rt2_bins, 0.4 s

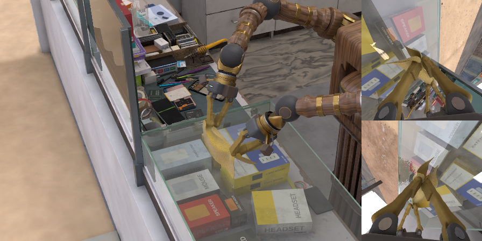R 640 2 248, 46 37 -81, -86 -5 -51, 2. L 631 152 248, 58 -30 -75, 80 6 60, 2. Camera 1174 1350 1365, -24 -76 -61, -94 34 -5

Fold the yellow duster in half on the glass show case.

0 128 128 127 129 109 128 255 127 128 127 131 90 126 255
